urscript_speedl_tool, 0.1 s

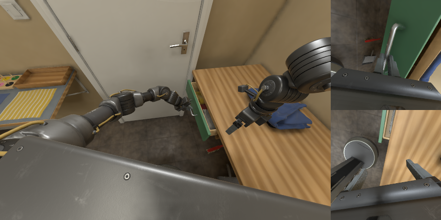R 310 420 210, 0 100 0, 84 0 54, 110. L 185 678 469, 71 70 8, 70 -71 10, 12. Base. Head 12 56. Camera 1391, 0 83 56, 100 0 0

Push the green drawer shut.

speedl(in_tool([0.000, 0.000, 0.000, 0.00, 0.00, 0.00]), a=5) # right
rq_move(0) # right
speedl(in_tool([-0.005, 0.062, 0.062, 0.00, 0.00, 0.00]), a=5) # left
rq_move(255) # left
set_base([0.000, 0.000, 0.00])
set_head([0.00, 0.00])
